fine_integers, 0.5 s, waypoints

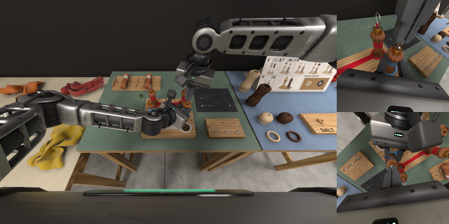R 412 -78 167, 2 4 -100, 38 92 4, 1. L 413 -79 89, 63 -62 -47, -70 -71 -1, 27. Base. Head 0 55. Camera 112 0 488, 58 0 -82, 0 -100 0
41227,-7783,16713,6097,30686,656,143,41282,-7869,8906,22194,-9166,13425,2689,0,0,0,5,9586

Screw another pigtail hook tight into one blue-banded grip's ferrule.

41315,-7880,16405,22323,21721,527,0,41305,-8066,8910,22173,-9146,13361,0,15,3,1,1,9583
